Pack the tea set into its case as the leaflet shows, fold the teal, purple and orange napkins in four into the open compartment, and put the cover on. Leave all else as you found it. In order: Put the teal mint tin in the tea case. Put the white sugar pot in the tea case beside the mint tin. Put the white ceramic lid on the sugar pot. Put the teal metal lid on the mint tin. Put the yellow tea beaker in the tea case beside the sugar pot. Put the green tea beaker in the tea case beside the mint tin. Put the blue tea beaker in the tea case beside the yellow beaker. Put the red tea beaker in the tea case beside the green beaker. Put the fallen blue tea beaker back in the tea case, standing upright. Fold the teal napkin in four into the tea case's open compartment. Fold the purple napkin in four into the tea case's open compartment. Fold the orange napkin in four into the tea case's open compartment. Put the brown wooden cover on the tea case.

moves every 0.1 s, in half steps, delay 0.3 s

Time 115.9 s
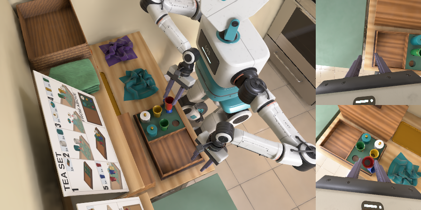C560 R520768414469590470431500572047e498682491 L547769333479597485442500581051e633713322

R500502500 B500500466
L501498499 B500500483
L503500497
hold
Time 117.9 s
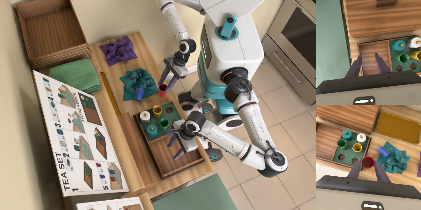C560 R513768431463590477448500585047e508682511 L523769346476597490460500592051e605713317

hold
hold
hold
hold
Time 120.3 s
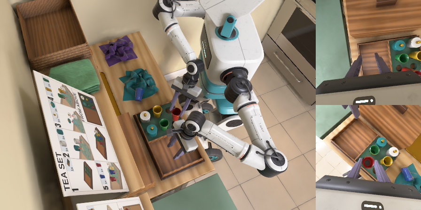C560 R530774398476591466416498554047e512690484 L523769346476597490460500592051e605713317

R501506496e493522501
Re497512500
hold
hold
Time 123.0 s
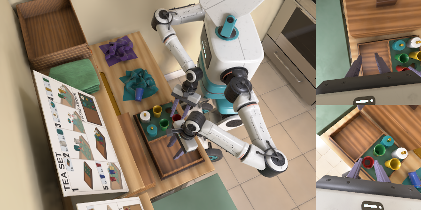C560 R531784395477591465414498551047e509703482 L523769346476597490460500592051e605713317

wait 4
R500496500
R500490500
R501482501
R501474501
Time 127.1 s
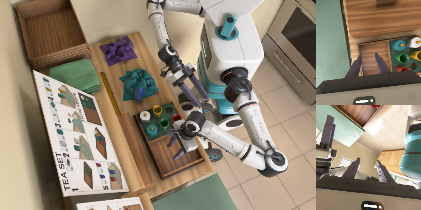C560 R554738394560539430568521570064e503703513 L523769346476597490460500592051e605713317

R361462496514562414500e507518552
R354482511514562411500e508520551
R351506523515560410500e511518554
R354524537515558412500e512516550 Le500502500
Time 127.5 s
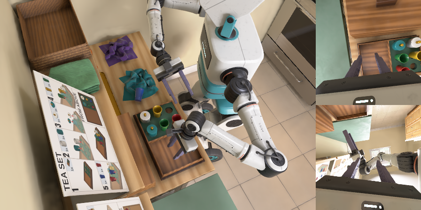C560 R530725389538513408587462531064e503706524 L523769346476597490460500592051e605714317

R361542550514558414500
R376554562514556414500
R393572571512552415500e517514545
R410578577512548418500e517514543 Le499494499
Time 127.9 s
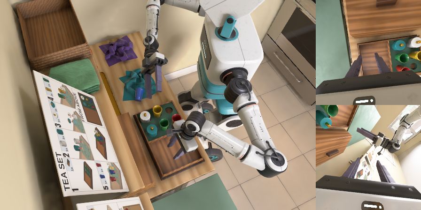C560 R498727396501511401548413491064e505709535 L523769346476597490460500592051e605714317

R430586580511546419500
R450588583511544422500
R470584580511540425500e518506536
R485578576509536429500e518504533
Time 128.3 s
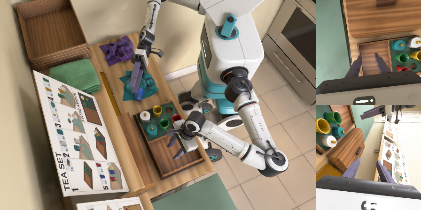C560 R476743412476528407480405477064e509712546 L523769346477597490460500592051e605713317

R501574572508534434500e518506530
R512566567508530439500e517504526
R519558560506526443500e515506521
R524548553505524448500
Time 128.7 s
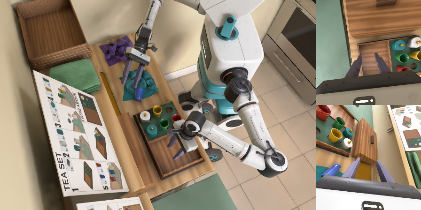C560 R470761429471549418428433485064e513714554 L523769346476597490460500592051e605714317

R526540544505520453500
R528534537505518459500
R525526531503514463500
R524518524502512470500
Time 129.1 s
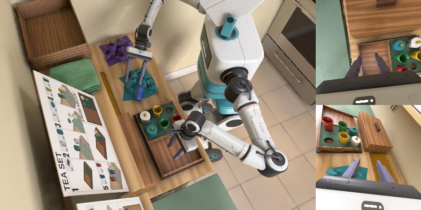C560 R475773442479563425405469500064e517716560 L523769346476597490460500592051e605713317

R520512520502510479500
R517510514502506484500
R510506507502502490500
R503502503500502494500
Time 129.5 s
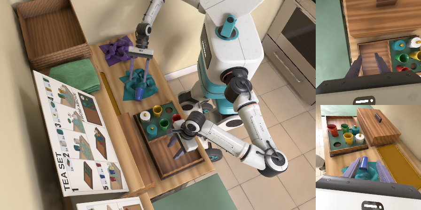C560 R480778448488568428401494510064e520717563 L523769346476597490460500592051e605713317

hold
hold
hold
R499504499
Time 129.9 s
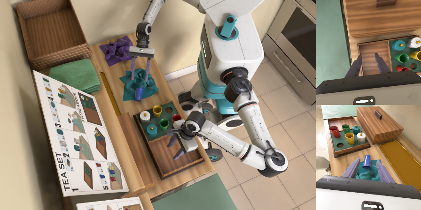C560 R482779450491569429401500513064e521717564 L523769346476597490460500592051e605713317

R499510499
R500518497e496498496
R500526494e493506490
R499534493501498501500e492512489
R500542492
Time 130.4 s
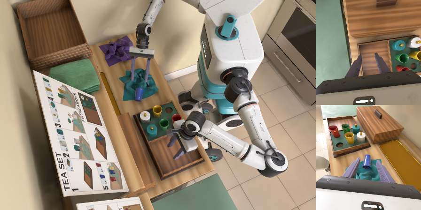C560 R482781449491569429401500513064e521718564 L523769346476597490460500592051e605713317

R500546492
R500546492
R497544491
R497538491
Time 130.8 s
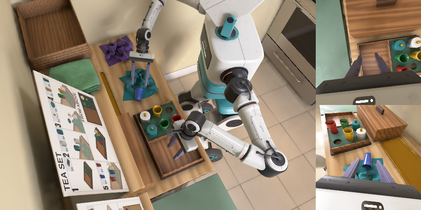C560 R482789448491570429401500512064e519720561 L523769346476597490460500592051e605713317

R500532492
R500526492
R499520493
R497514494
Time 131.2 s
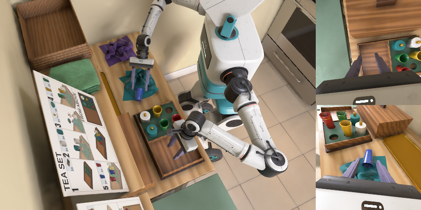C560 R481798446491570429401500512064e518725558 L523769346476597490460500592051e605713317

R499508496
R500504497
R500502500
hold
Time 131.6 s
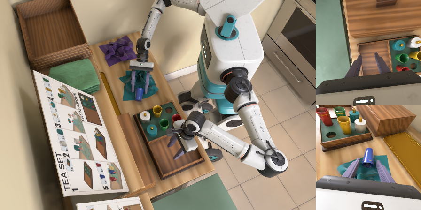C560 R481802444491570429401500512064e517728556 L523769346476597490460500592051e605713317

hold
hold
R500500500500500500471
hold
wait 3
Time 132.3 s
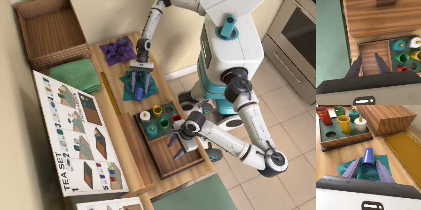C560 R481802444491570429401500512064e517728556 L523769346476597490460500592051e605713317

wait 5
R500496500
R500492500
R500484500
R500478500e500484506
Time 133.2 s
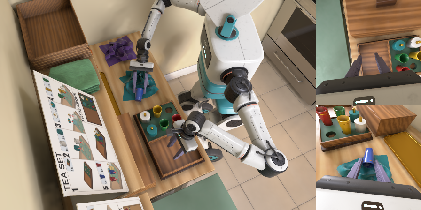C560 R481802444491570429401500512047e517728556 L523769346476597490460500592051e605713317

R500470500e499480504
R500462500e500480506
R501460499e501480507
R503460497499498501500e500480503
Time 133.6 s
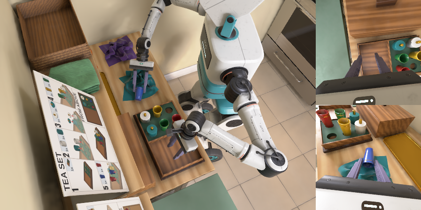C560 R481799444491570429401500512047e516726557 L523769346476597490460500592051e605713317

R506462497500494506500
R510466496501490510500
R517470492503488517500
R520470489503484523500
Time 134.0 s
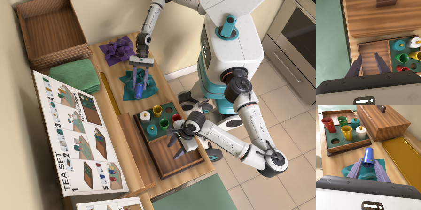C560 R481791444491570429401499512047e517722558 L523769346476597490460500592051e605713317

R524472488504482524500
R526474486505480526500
R527474485505478528500
R527476488505478528500
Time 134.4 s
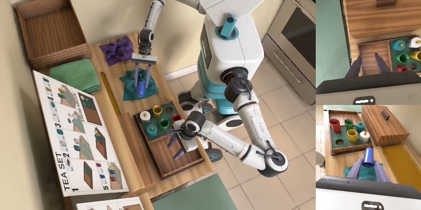C560 R485784442489570429401487502047e517717559 L523769346476597490460500592051e605713317

R527476488504480527500
R526476486504480527500e496478493
R524476485505478528500e494480491
R524480485507478527500e493482490
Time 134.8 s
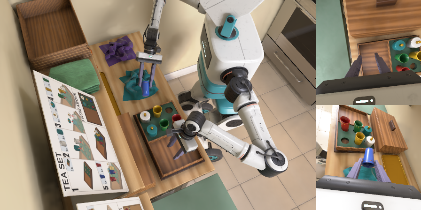C560 R490778440486570430407467486047e516714558 L523769346476597490460500592051e605713317

R523486486505478526500
R521490487507478524500
R520494489508478526500
R519494487508478526500
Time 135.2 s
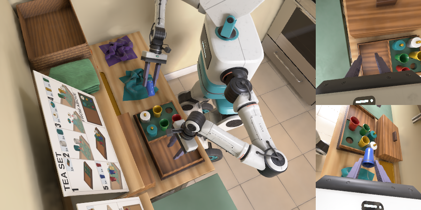C560 R496773436482570431419450470047e515710556 L523769346476597490460500592051e605713317

R519496487508478526500
R519496487508476526500
R517496489508476526500
R517496489508478526500
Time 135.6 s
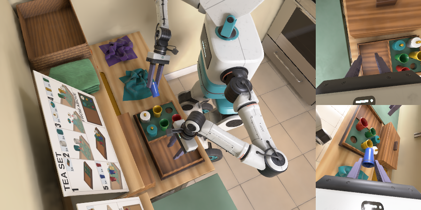C560 R500772434480570432436438455047e513707553 L523769346476597490460500592051e605713317

R519494487507478524500
R519494487507478524500
R519496487508476526500
R516496487507478524500
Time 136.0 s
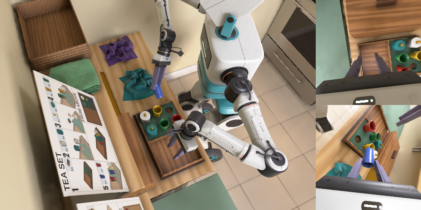C560 R504771431478571433458431441047e511705549 L523769346476597490460500592051e605713317

R510496493504486516500
hold
hold
hold
